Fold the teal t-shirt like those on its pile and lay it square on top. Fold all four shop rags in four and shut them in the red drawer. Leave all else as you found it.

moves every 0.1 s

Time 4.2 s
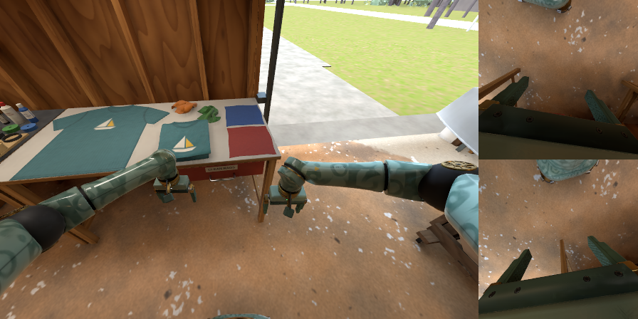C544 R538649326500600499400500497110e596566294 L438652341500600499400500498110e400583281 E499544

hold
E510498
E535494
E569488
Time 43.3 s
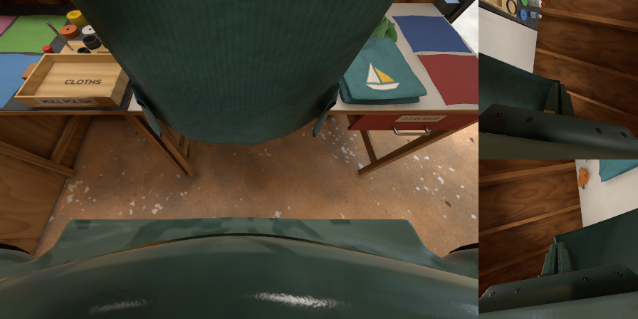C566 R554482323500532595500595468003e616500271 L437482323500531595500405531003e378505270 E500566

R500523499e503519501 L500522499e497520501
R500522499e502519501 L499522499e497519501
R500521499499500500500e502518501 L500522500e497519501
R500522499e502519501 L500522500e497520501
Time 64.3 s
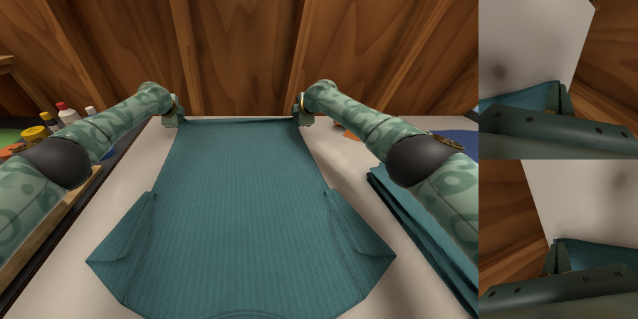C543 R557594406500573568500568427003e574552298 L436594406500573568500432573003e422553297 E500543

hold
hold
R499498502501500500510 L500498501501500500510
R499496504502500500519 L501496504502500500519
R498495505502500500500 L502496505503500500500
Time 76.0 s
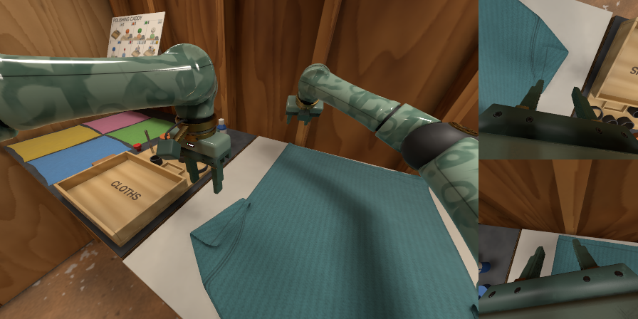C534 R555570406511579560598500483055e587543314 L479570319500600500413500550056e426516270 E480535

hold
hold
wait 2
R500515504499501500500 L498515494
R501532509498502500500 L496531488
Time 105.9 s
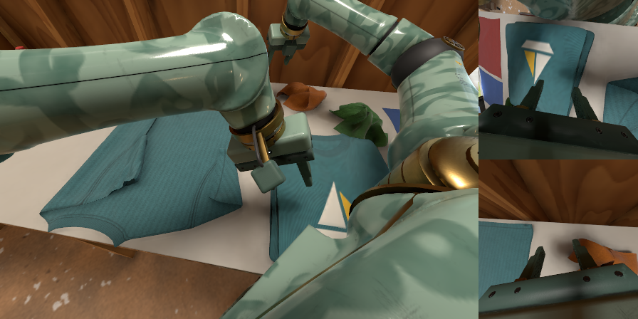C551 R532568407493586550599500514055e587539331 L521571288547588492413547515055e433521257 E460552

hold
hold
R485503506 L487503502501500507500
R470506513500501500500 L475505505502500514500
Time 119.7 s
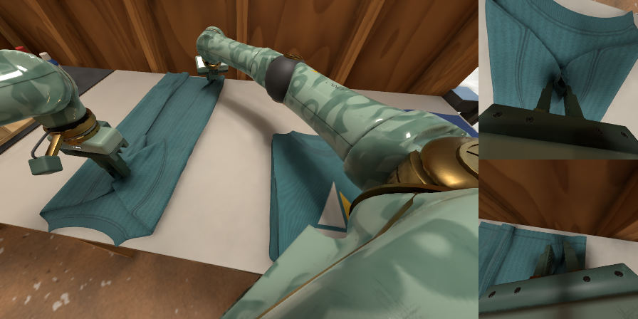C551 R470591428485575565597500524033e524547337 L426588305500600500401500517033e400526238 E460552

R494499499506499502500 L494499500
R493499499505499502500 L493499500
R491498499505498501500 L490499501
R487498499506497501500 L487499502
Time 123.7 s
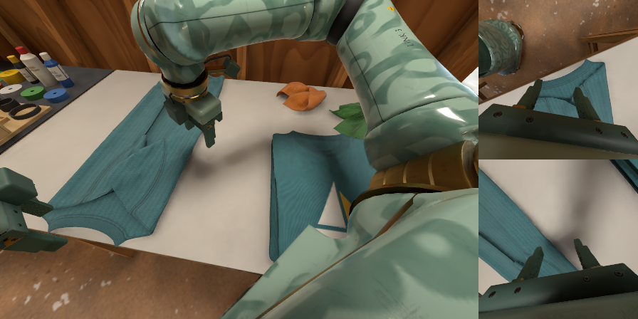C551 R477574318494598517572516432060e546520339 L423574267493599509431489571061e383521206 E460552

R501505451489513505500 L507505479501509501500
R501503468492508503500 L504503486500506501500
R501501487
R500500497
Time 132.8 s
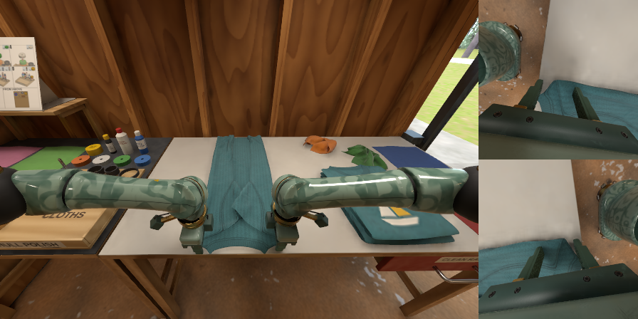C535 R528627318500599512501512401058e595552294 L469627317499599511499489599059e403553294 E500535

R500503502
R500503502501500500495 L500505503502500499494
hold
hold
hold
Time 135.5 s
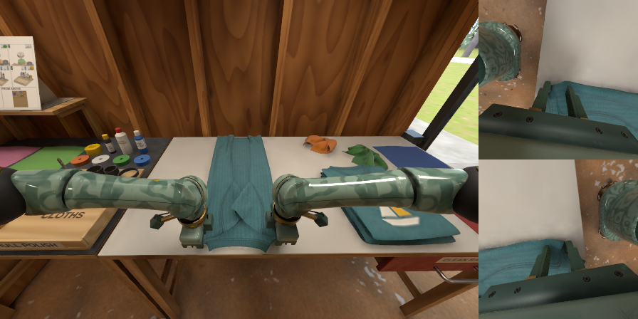C535 R528628318500599512501512401031e595552293 L469627318499599511500489599031e403553293 E500535

hold
R500500500
R500498500500500500505 L500499500500500500505
R501495498501500500500 L499497500502499500500
R501493498502500500514 L499496500503499499514
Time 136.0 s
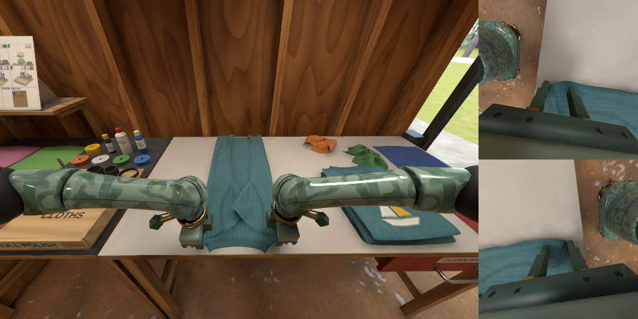C535 R528626318500599513501513401048e595552293 L469626317500599513499487599048e402553293 E500535

R500495500 L499497502
R500498504500500500514 L500499504501500500514
R500500505 L500501505
R500502504 L500502504
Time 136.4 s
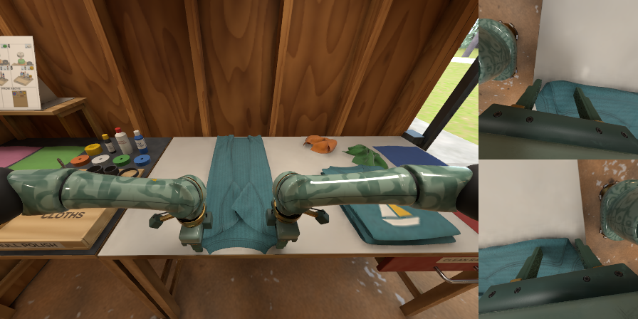C535 R528626319500599514501514401064e595551293 L469626319500599514499486599064e402553293 E500535

R500503502 L500503501
R500505500 L500505500
R500506500 L500507500
R500506500500500500492 L500509501500500500493
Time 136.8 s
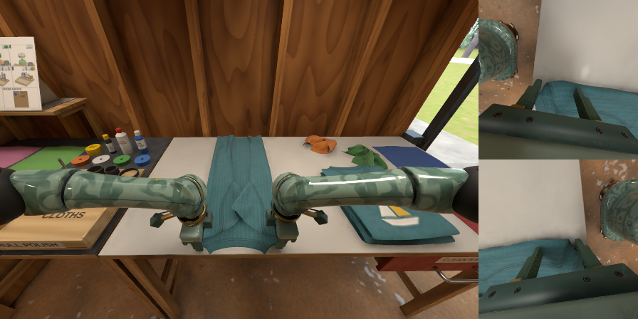C535 R528627320500599514501514401064e595553294 L469626320500599514499486599063e402553293 E500535

R500505502 L500509502
R500505504501500500490 L500508505501500500490
R500504508 L500507507502500499494
R499503508501500500490 L500506511503500499493
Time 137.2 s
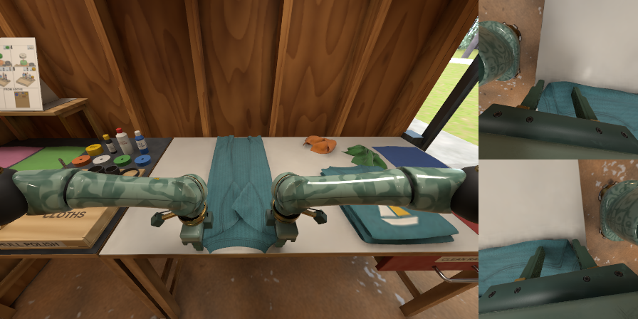C535 R528627321500599513501513401044e595553295 L469627320500599511500489599054e403554294 E500535

R499503509501500500490 L500506511504499499490
R499502506501500501496 L500506512504499500490
R500502506 L500505509503500500494
R500502506501501500493 L500505510503500499490
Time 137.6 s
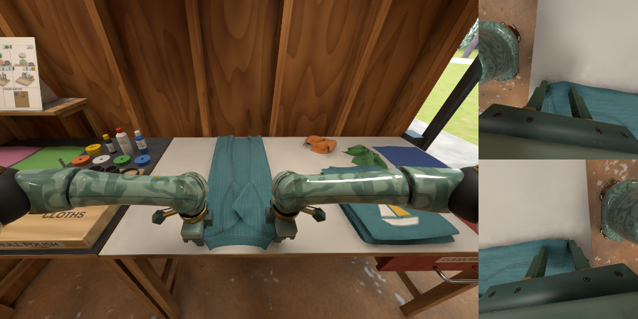C535 R528627322500599513501513401042e594553294 L469627321499599511500489599042e403554294 E500535

R501502506 L501505509
R500501505501500500494 L501505508503499499490
R500501505 L501504509
R500500504 L501504506
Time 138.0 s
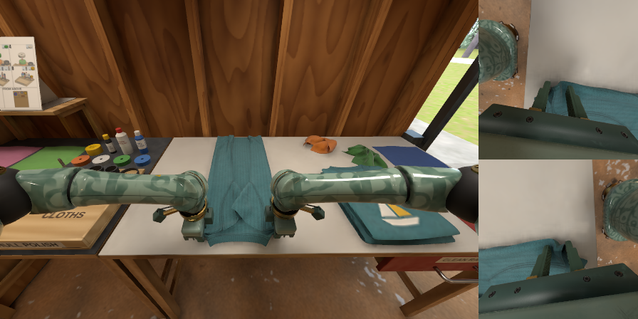C535 R528628324500599514501514401029e594553294 L469627323500599512499488599031e404554294 E500535

hold
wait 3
R500501501
R501501502
R501501502
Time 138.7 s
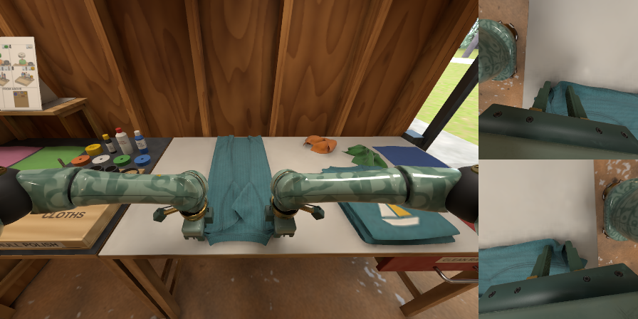C535 R528628324500599514501514401028e594553294 L469627323500599512499488599030e404554294 E500535

hold
hold
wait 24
R500501502499500500497 L501504504502500499494
R500501503499500500492 L501504505502500499490
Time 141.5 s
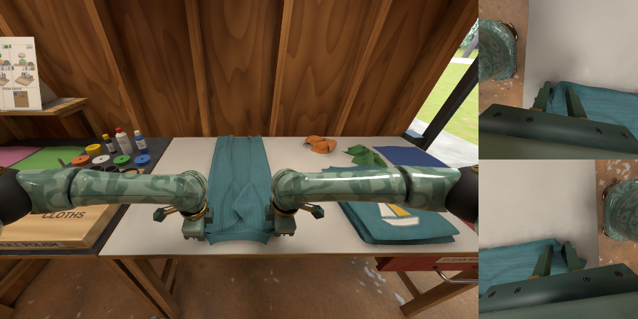C535 R528628325500599514501514401021e594553294 L469627324500599513499487599021e404554294 E500535

R500501503 L501504505502500500490
R500501503500500500496 L501503503501500500495
L501503504
R500500502500500500496 L501503503500500499494
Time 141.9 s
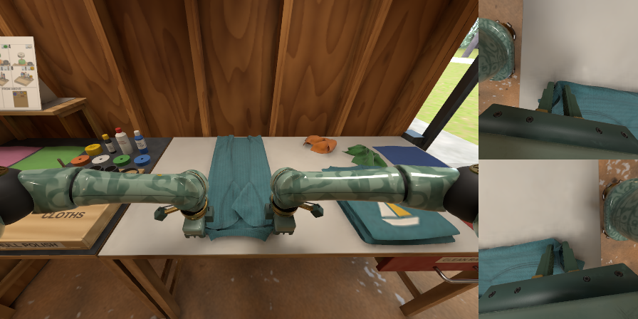C535 R528628326500599514501514401017e593553294 L469627325500599514499486599018e404554294 E500535

R500500503 L500503503
R500501503500500500493 L500503502500500500493
R500501502 L500503502
R501501502 L500503502500500500495
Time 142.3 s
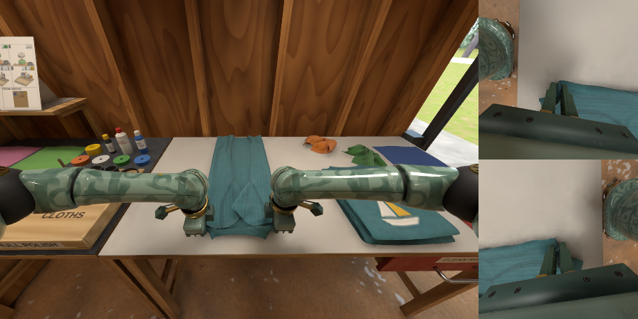C535 R528627327500599514501514401008e593553294 L469627326500599514499486599007e404554294 E500535

L499503502500500500495
R500501502 L499503502
hold
hold
hold
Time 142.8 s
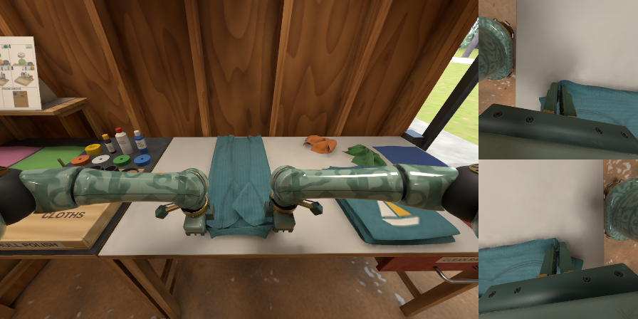C535 R528627327500599514501514401008e593553294 L469627326500599514499486599007e404554294 E500535

R500494494503500500500 L499496493502500500500
R500487488505500500500 L499489487504500500500
R500483484506500500500 L500483484505500500500
R500482483505500500500 L501481483505500500500
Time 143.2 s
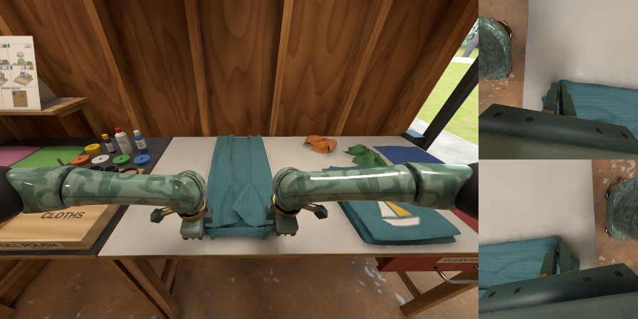C535 R528623323500598519501519402007e596550293 L469623322500598519499481598006e402551293 E500535

R500483483505500500500 L501482483505500500500
R500484485505500500500 L500484485505500500500
R500490490 L500490490
R500496496501500500500
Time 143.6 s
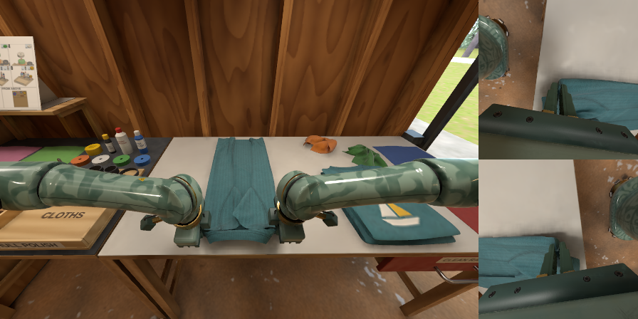C535 R528617317500597526501526403007e598546292 L470617317500597526499474597006e400547292 E500535

hold
R500500500 L500500500
hold
hold
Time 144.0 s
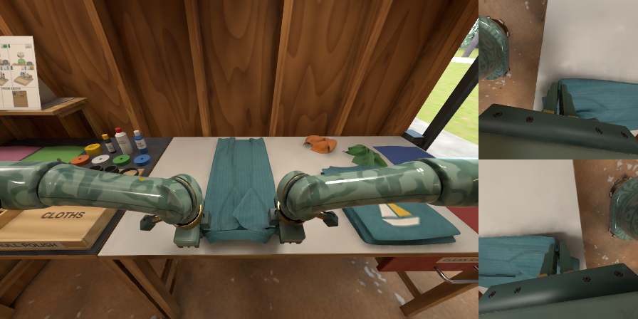C535 R528617317500597526501526403007e598546292 L470617316500597525499475597006e400547292 E500535

R499499499
R499499498
hold
R500499499
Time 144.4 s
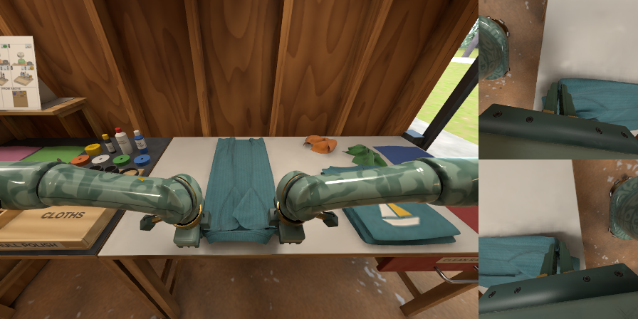C535 R528617317500597526501526403007e598546292 L470617317500597525499475597006e400547292 E500535

hold
hold
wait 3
B494500500
B483500500
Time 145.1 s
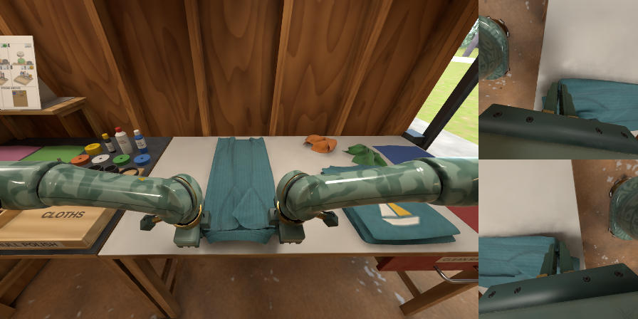C536 R528617317500597525501525403007e597546292 L470617316500597525499475597006e400547292 E500535

L500499497501500500500 B470500500
L500497496 B459500500
B450500500
B442500500
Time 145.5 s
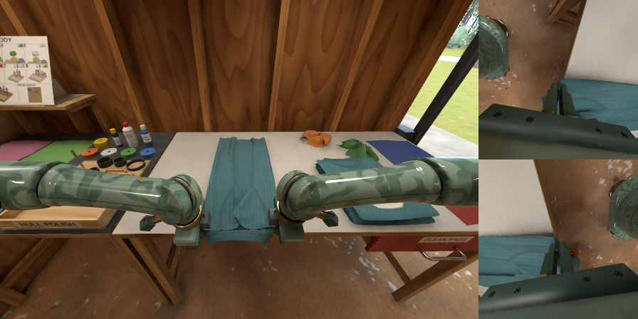C535 R528617317500597526501526403007e597546295 L470617316500597526499474597006e400547294 E500535

B436500500
B433500500
B432500500
B433500500
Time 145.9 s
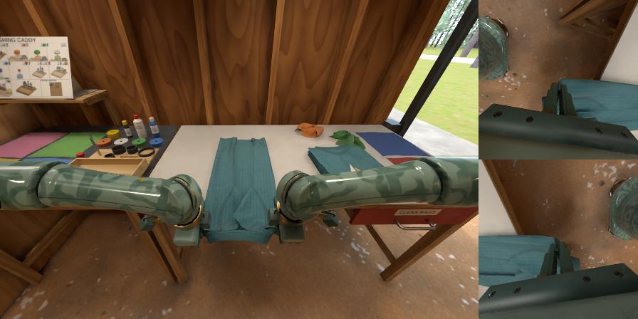C535 R528617317500597526501526403007e597546296 L470617316500597526499474597006e400547295 E500535

B437500500
B443500500
B452500500
B461500500
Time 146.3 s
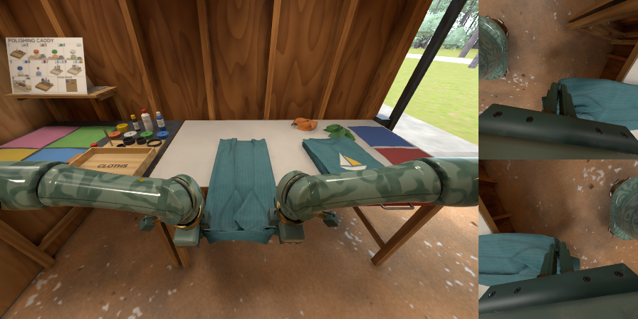C535 R528616317500597526501526403007e597546295 L470617317500597526499474597006e400547294 E500535

B472500500
B485500500
hold
hold
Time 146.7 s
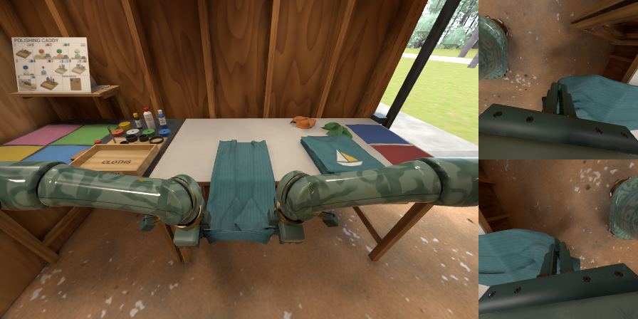C535 R528617317500597526501526403007e597546292 L470617316500597526499474597006e400547292 E500535

hold
hold
hold
hold
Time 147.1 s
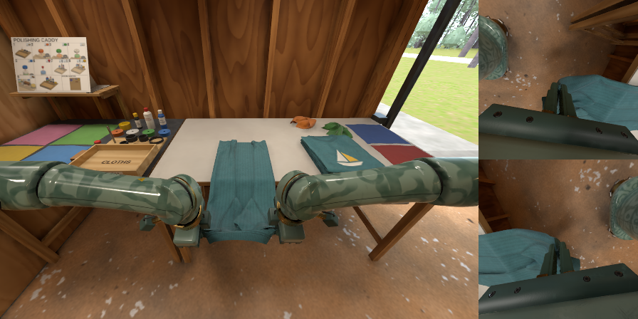C535 R528616317500597526501526403007e597546292 L470617317500597526499474597006e400547292 E500535

hold
hold
hold
hold
R500499499 L500499499
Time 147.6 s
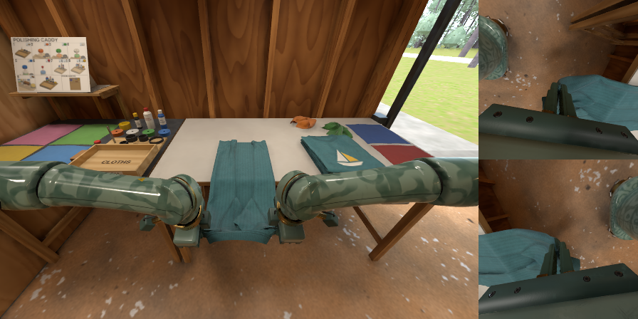C535 R528617317500597526501526403007e597546292 L470617316500597526499474597006e400547292 E500535

R501499495501500500500 L501499495501500500500
R502499491502500500500 L501499491502500500500
R502500488503500500500 L502499488503500500500
R502500488 L502499488
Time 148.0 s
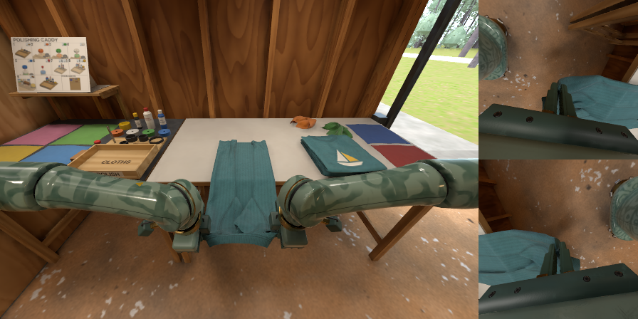C535 R528616314499596528501528404007e598546292 L470617314500596528499472596006e400547292 E500535

R503500488502500500500 L502499488502500500500
R503498491 L502498490
R502492498497500499500 L502493498497500501500
R502485507492500499500 L501486507492500501500
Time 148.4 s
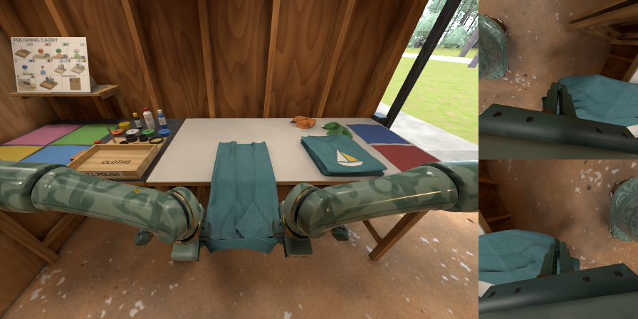C535 R530615311500596528501528404007e599545291 L471615310500596529500471596006e401546293 E500535

R502481513490500500500 L501482513489500500500
R502480513489500500500 L502480514489500500500
R502479512489500500500 L502480513489500500500
R501479512489500500500 L502480512489500500500
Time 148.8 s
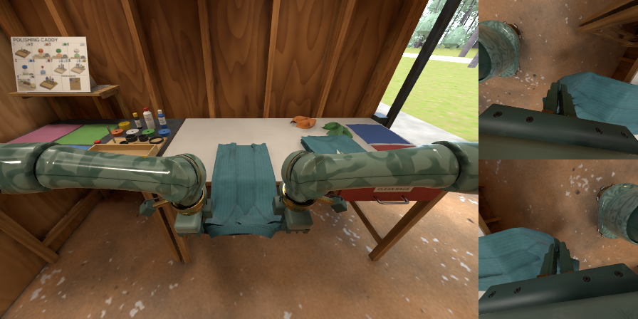C535 R530609315500599515501515401007e599539291 L472609315500599515500485599006e403540293 E500535

R501480512489500500500 L501480512489500501500
R502480513489500500500 L501480513490499501500
R502480513489500500500 L502480513490499500500
R502481511490500500500 L502481512490500500500
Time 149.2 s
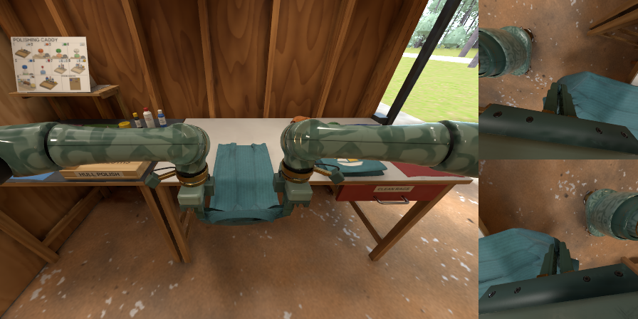C535 R531599322500600497501497400007e595535292 L472599321500600498499502600006e407536294 E500535

R501487507494500500500 L501488507493500500500
hold
hold
hold
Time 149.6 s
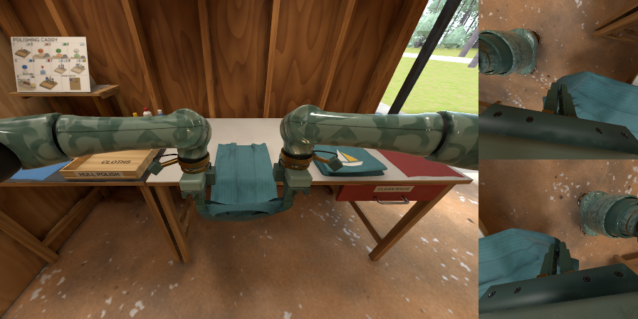C535 R531596324500600491501491400007e594534293 L473596323500600491499509600006e409535295 E500535

hold
hold
B502500500
B504500500
B505500500
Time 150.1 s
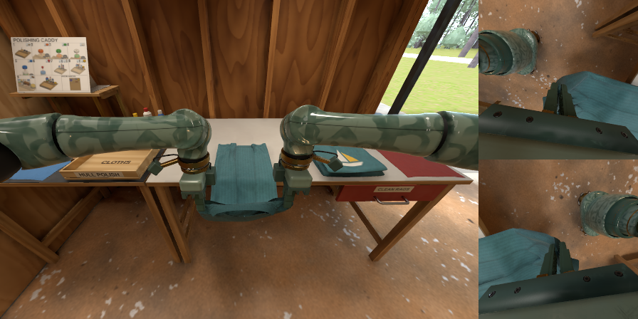C535 R531596324500600492501492400007e594534293 L473596323500600492499508600006e409535295 E500535

B506500500
B507500500
B509500500
B510500500
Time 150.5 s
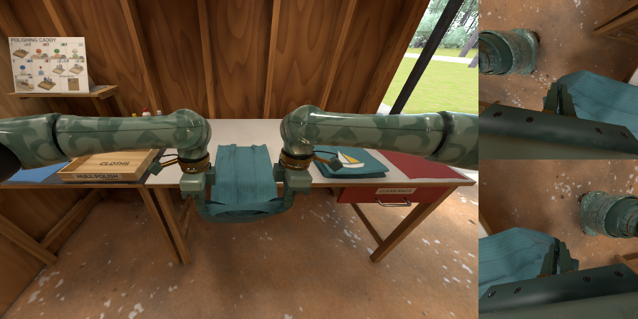C535 R531596324500600492501492400007e594534293 L473596323500600492499508600006e409535295 E500535

B511500500
L500499500 B512500500
B514500500
B515500500
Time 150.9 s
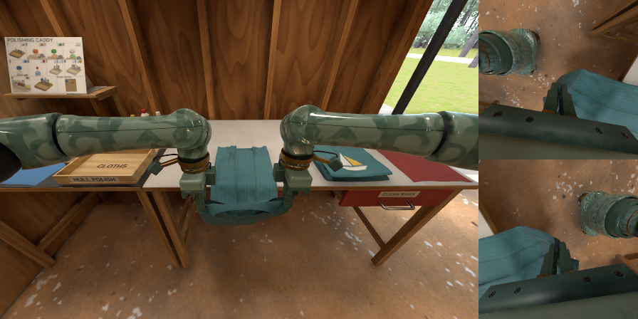C535 R531596324500600492501492400007e594534294 L473596323500600491499509600006e409535296 E500535

B516500500
B517500500
B518499501
B519499501
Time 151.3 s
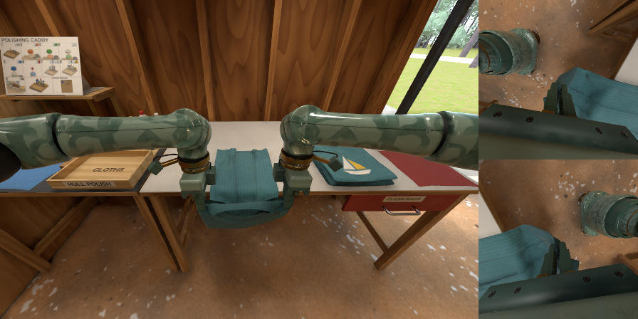C535 R531596324500600492501492400007e594534293 L473596323500600491499509600006e409535295 E500535

B520500500
B521500500
B522500500
B522500500
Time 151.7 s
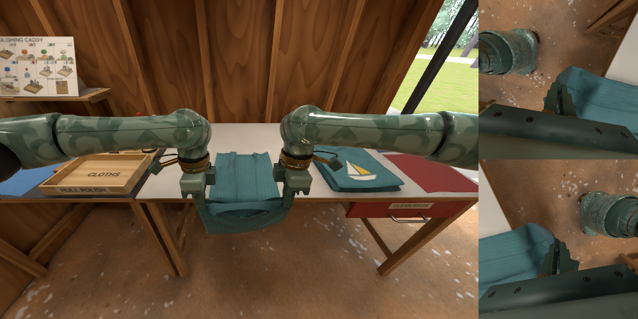C535 R531596324500600492501492400007e594534294 L473596323500600491499509600006e409535296 E500535

B523500500
B524500500
B524500500
B524500500
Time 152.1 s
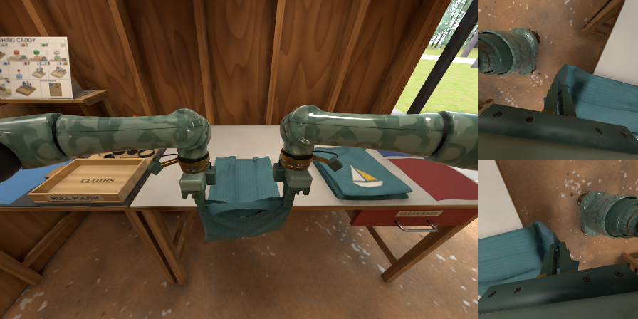C535 R531596324500600492501492400007e594534293 L473596323500600491499509600006e409535295 E500535

B524500501
B525500501
B526499500
B526499500
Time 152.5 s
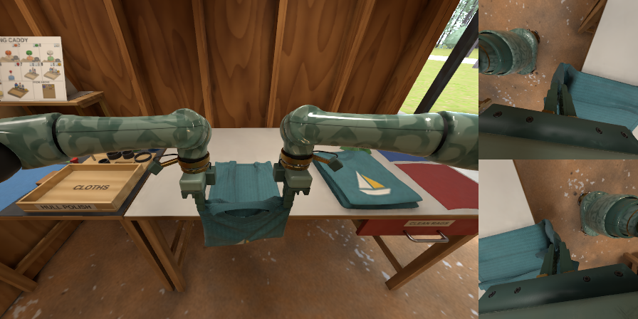C535 R531596324500600492501492400007e594534293 L473596323500600491499509600006e409535295 E500535

B525500500
B525500500
B525500500
B525500500
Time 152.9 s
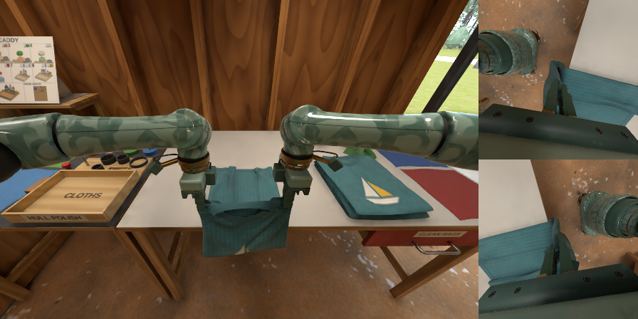C535 R531596324500600492501492400007e594534293 L473596323500600492499508600006e409535295 E500535

B525500500
B524500501
B524500501
B523500500
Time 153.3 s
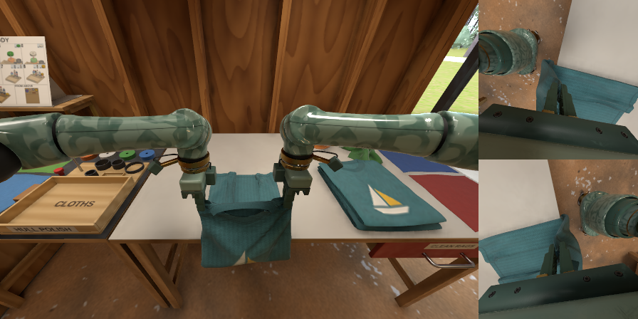C535 R531596324500600492501492400007e594534293 L473596323500600491499509600006e409535295 E500535

B523499500
B522499500
B522500500
B521500500
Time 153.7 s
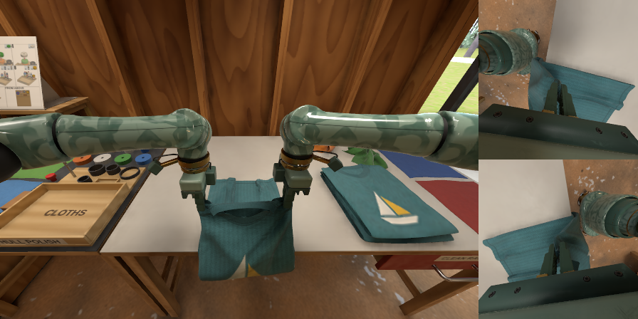C535 R531596324500600492501492400007e594534293 L473596323500600491499509600006e409535295 E500535

B520500500
B519500500
B518500500
B517500501
